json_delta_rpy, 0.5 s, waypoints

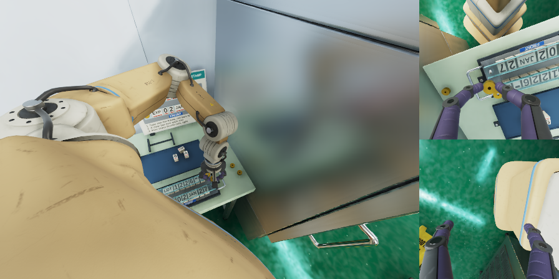R -3 -304 596, 0 0 -100, 0 100 0, 126, tips 0 -74 146, 0 74 147. L 265 217 947, 1 0 -100, -74 67 -1, 20, tips 0 19 145, 0 -17 146. Base. Head 43 50. Camera 69 52 1519, 46 44 -77, 68 -73 0

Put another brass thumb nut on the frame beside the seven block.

{"right": {"position": {"x": -0.2, "y": 0.4, "z": 0.7}, "rotation": {"roll": 0.0, "pitch": -0.1, "yaw": 0.0}, "thumb": {"thumb_x": 0.0, "thumb_y": 0.1, "thumb_z": 0.0}, "index": {"index_x": 0.0, "index_y": -0.1, "index_z": 0.0}}, "left": {"position": {"x": -11.6, "y": -8.1, "z": -18.0}, "rotation": {"roll": -0.3, "pitch": 0.6, "yaw": 13.9}, "grip": 0.05, "thumb": {"thumb_x": 0.0, "thumb_y": -8.0, "thumb_z": -3.0}, "index": {"index_x": 0.0, "index_y": 13.0, "index_z": -5.0}}, "base": {"forward": 0.2, "left": 0.0, "turn_left": -0.1}}
